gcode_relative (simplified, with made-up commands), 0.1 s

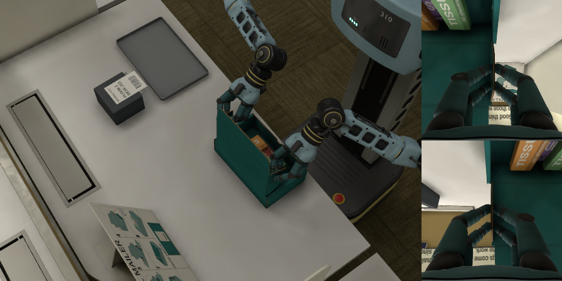R 501 -141 919, 72 -2 -70, 3 100 0, 0, tips 18 -6 130, 19 7 130, -19 7 131, -19 -6 130. L 511 86 918, 72 -4 -69, 6 100 1, 0, tips 18 9 130, 19 -5 130, -19 -6 131, -19 7 131. Base. Camera 1069 490 2316, -31 -38 -87, -76 65 -2

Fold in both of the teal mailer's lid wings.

T1 G91 G1 X-6.1 Y0.2 Z-2.6 A-0.3 B-3.9 C-0.3 S0.0
T2 G91 G1 X-6.1 Y0.4 Z-2.6 A-0.1 B-3.7 C0.6 S0.0
